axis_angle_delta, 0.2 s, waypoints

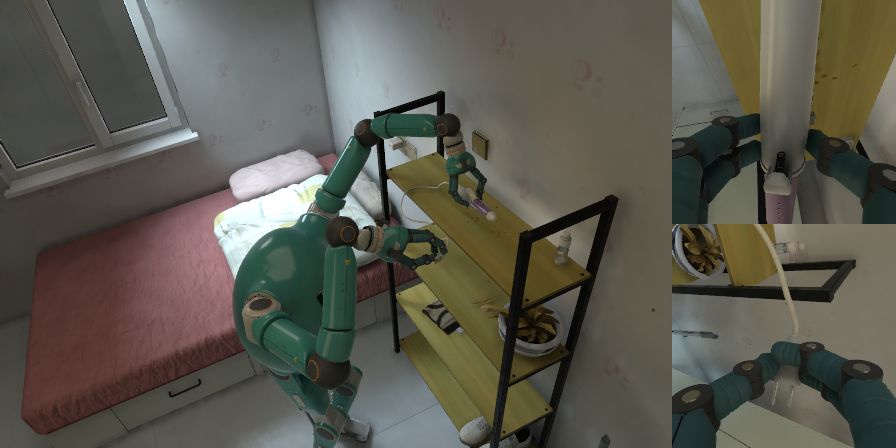R 469 -105 1432, 75 44 -49, 40 28 87, 3, tips 0 -12 145, 12 -1 141, -12 17 147. L 487 308 1286, 38 -28 -88, 79 59 15, 27, tips 0 22 145, 12 -22 146, -12 -22 146. Camera 654 -923 2219, -36 69 -63, 92 36 -13

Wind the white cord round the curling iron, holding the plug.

right position: -1.3 -5.8 3.8; rotation: -0.25 -0.95 0.18 8.1; gripper: 0.0; thumb: 0.0 0.7 -0.2; index: 0.0 0.5 0.3; middle: 0.0 -1.6 -0.6
left position: -1.3 -1.1 0.3; rotation: -0.43 0.47 -0.77 5.1; gripper: 1.2; thumb: 0.0 -2.3 -0.9; index: 0.0 1.9 -0.7; middle: 0.0 1.9 -0.7
